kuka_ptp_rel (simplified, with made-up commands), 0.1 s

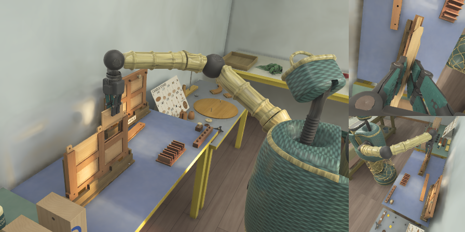R joints 116 17 78 71 116 92 144, 846 34 351, 1 3 -100, -100 1 -1, 13. Torso joints 529. Base. Camera 88 1049 995, 36 -81 -46, -89 -45 8

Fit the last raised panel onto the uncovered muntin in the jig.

PTP_REL {A1 -0.03, A2 -0.09, A3 -0.13, A4 0.12, A5 -0.14, A6 -0.10, A7 0.12}
GRIP(0.0)
